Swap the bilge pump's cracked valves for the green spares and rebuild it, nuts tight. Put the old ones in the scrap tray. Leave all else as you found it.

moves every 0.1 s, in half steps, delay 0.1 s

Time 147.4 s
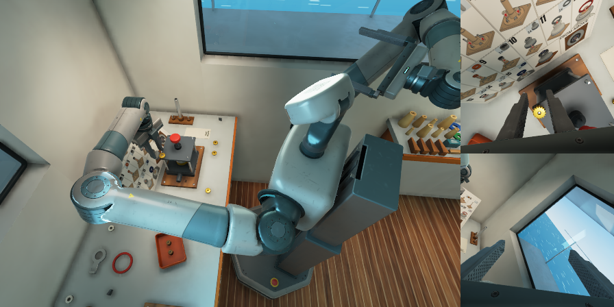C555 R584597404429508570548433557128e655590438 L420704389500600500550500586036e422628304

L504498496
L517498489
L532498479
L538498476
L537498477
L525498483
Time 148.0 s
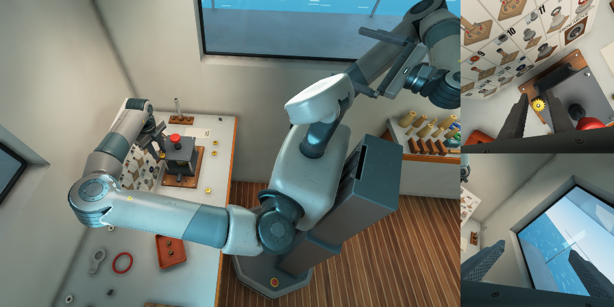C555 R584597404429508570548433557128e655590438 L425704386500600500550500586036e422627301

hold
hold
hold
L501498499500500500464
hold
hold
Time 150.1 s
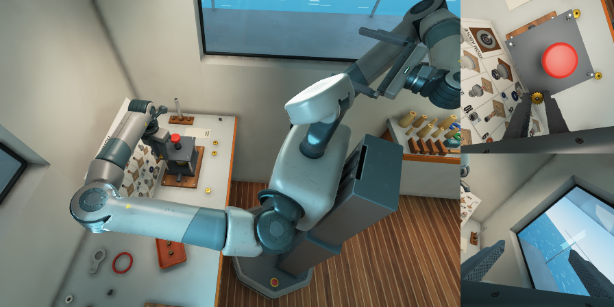C555 R584597404429508570548433557128e655590438 L427704385500600500596500471025e420634300

hold
L501498499501494501513
hold
hold
hold
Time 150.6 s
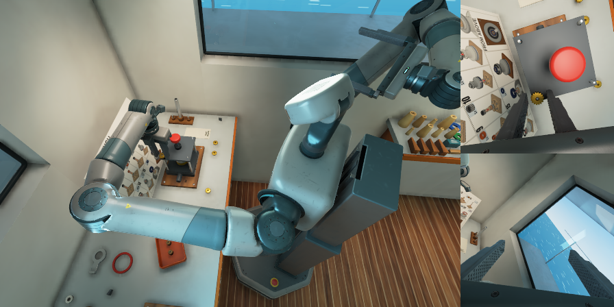C555 R584597404429508570548433557128e655590438 L427704385500600500597500476038e420634300

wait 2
L500480497
L504460496500496500500
L521438496500476500500e510456501
L547428495499452499500e514444503
L583434501500434500500e518436513
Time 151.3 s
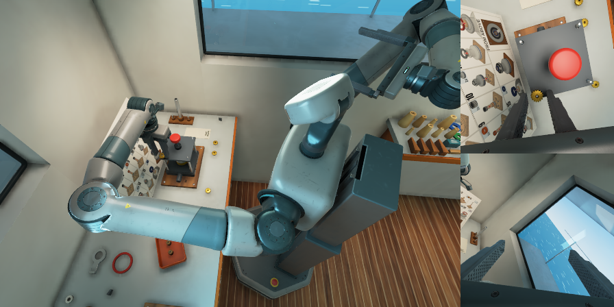C555 R584597404429508570548433557128e655590438 L428698385500600500598500482038e422628300

L616450508500424500503e520440525
L637478520500422500500e522448547
L644504533499420499500e523458568
L639534547499420499500
L629558557500420497500
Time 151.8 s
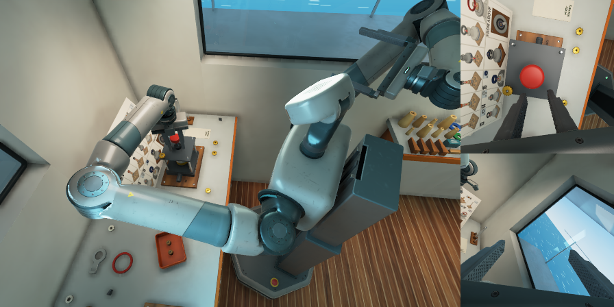C555 R584597404429508570548433557128e655590438 L447691387499600500597501526041e425620306

L614580567501420499500
L598596571501420499500
L583610573501420499500
L568620573501420499500
L556628569500420500500
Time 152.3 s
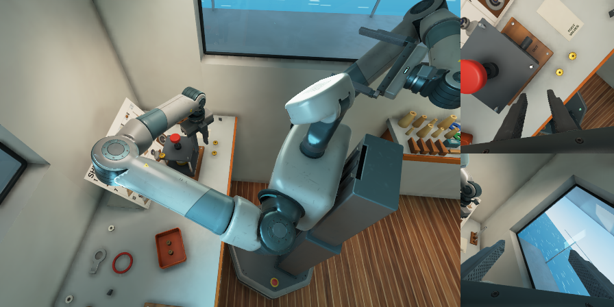C555 R584597404429508570548433557128e655590438 L469706400500600499570500572041e430621327

L544632566500420500500
L533628558501420501500e529564585
L524614549503424500500
L516580532503444500500
hold
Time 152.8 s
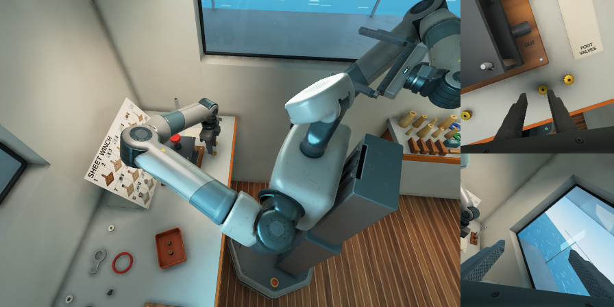C555 R584597404429508570548433557128e655590438 L477731413500600499524501597041e436633346

L503516506501486501500
hold
hold
L500498497
L500500497
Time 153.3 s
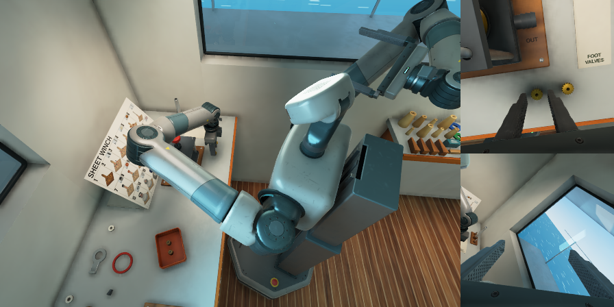C555 R584597404429508570548433557128e655590438 L479737415500600500509500600041e437636349

L501514496
L503530494
L503536494
L503530497
L501516499
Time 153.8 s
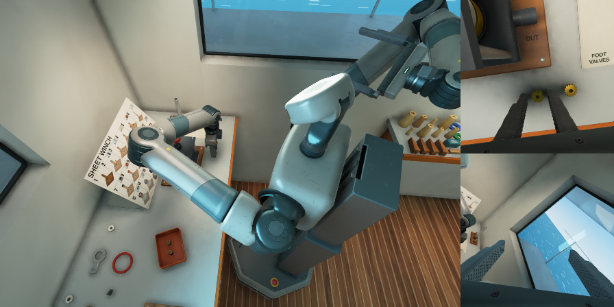C555 R584597404429508570548433557128e655590438 L479742415500600500510500600041e437640350

hold
hold
L500500497
L500500497500500500460
hold
hold
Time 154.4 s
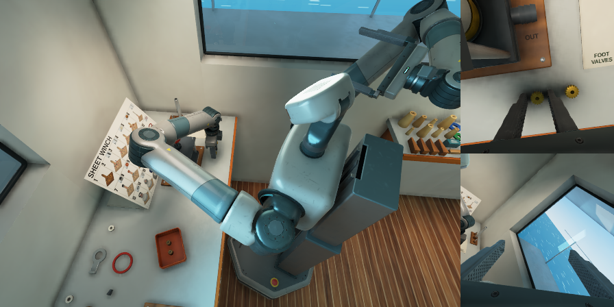C555 R584597404429508570548433557128e655590438 L479743415500600500510500600025e437640350

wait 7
L500488497
L500474497
L500436497
L499400496
L494372494
